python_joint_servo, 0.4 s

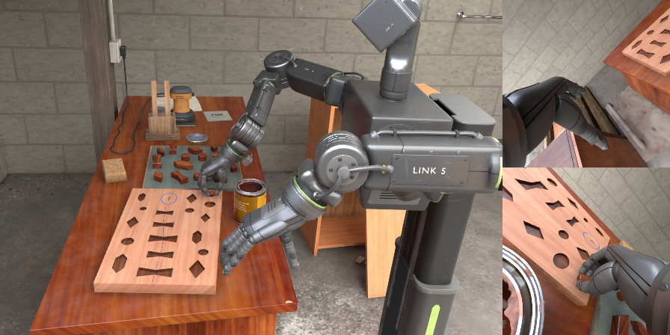R joints 97 56 -120 129 36 -62 89, 460 -179 39, 0 0 -100, 100 7 0, 12, tips 13 28 104, 20 52 105, 5 53 105, -9 36 49, -18 35 45. L joints 46 127 -40 123 112 -50 9, 352 446 272, 0 0 -100, -100 0 0, 81, tips 13 10 103, 18 -89 104, 3 -90 105, -11 -90 102, -24 -88 86. Torso joints 790. Base. Camera 393 1040 720, -3 -90 -44, -100 1 4
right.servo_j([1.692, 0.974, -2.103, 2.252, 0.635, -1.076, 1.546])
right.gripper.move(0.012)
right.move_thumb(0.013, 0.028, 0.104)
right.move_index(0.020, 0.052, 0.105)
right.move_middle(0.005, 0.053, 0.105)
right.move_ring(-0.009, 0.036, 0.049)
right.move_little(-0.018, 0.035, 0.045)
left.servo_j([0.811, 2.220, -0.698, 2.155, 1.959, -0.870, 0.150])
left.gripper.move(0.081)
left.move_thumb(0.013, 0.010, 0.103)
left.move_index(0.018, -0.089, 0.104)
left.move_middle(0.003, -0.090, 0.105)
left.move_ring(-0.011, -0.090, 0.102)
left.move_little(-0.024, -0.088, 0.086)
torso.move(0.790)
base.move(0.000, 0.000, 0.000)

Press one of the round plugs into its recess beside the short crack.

right.servo_j([1.694, 0.975, -2.101, 2.254, 0.639, -1.078, 1.544])
right.gripper.move(0.017)
right.move_thumb(0.013, 0.025, 0.105)
right.move_index(0.020, 0.055, 0.105)
right.move_middle(0.005, 0.057, 0.105)
right.move_ring(-0.009, 0.036, 0.048)
right.move_little(-0.017, 0.035, 0.045)
